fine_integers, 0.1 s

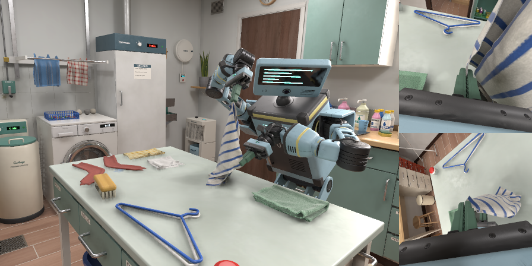R 570 65 1214, 56 31 -77, -8 -90 -42, 1. L 562 114 968, 86 -11 -49, -13 -99 -1, 2. Base. Camera 1402 835 1300, -64 -74 -20, -76 65 3
56985,6466,121355,-26255,2799,-7734,132,56165,11400,96753,26608,-1832,15503,185,0,0,0

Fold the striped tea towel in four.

57009,6356,121510,-26296,2790,-7734,285,56206,11549,96956,26650,-2021,15482,14,-1,-2,0
